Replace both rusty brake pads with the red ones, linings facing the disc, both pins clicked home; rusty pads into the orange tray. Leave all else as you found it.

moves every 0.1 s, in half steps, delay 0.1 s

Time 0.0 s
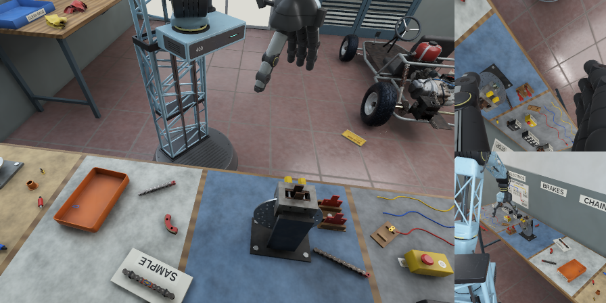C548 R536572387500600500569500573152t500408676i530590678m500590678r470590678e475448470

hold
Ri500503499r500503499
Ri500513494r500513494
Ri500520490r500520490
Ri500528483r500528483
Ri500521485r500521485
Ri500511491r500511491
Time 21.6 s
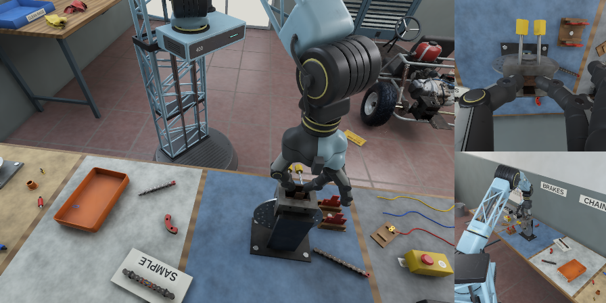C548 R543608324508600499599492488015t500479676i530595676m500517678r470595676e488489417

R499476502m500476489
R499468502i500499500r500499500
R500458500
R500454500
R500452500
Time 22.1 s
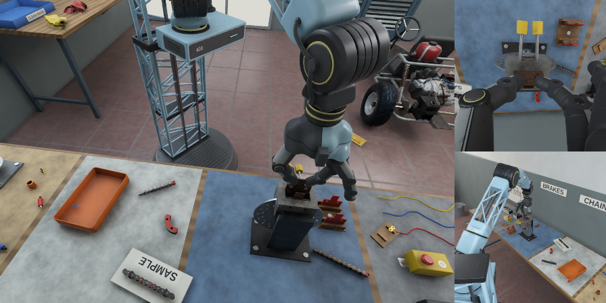C548 R544600324508600499599492488014t500479675i530595676m500516678r470595676e488485419

R497450500
R492446501
R482446503
R459460505503500500500
R437476507506502499500
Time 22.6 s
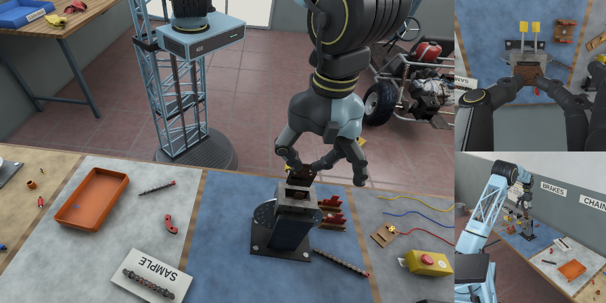C548 R541587325508600499599492488014t500479675i530595676m500516678r470595676e484480423

R415500508506502499500
R404516509506502499500
R397528511506502499500
R396532509507502498500
R396532509507500498500e441500495
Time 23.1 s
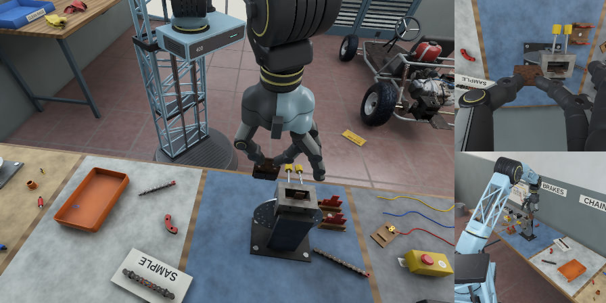C548 R517589327509600504599492486014t500479675i530595676m500516678r470595676e472477424

R394530511507500501500
R395532514507502501500
R399532512506502499500
R397532511506502499500
R394530511506502499500
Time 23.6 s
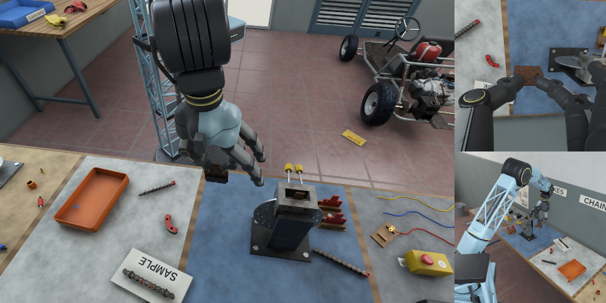C548 R487599329510599510598492484014t500479675i530595676m500516678r470595676e458477423

R394532511507502501500
R394532511507502501500
R396532509506502499500
R394530511506500499500
R396532512506500499500
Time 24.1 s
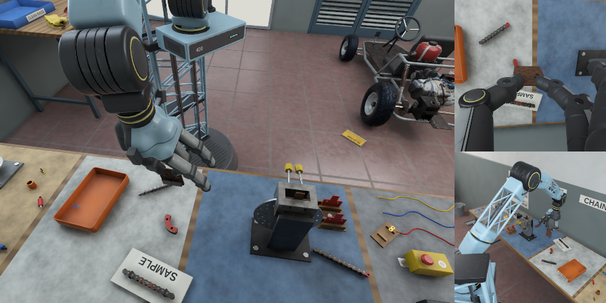C548 R459607332511598515598492482014t500479675i530595676m500516678r470595676e445481421

R397532511506502499500
R396532509506502499500
R394532511506502499500
R396532512507502501500
R397530511506502499500
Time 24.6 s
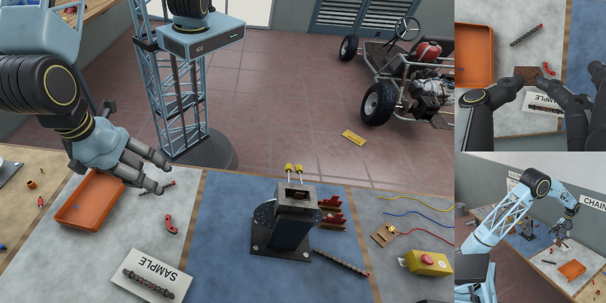C548 R434615334512597520598492480014t500479675i530595676m500516678r470595676e432488418

R397532511506502499500
R394532511506502499500
R397534511506500499500
R402534512506500499500
R416538510506502499500
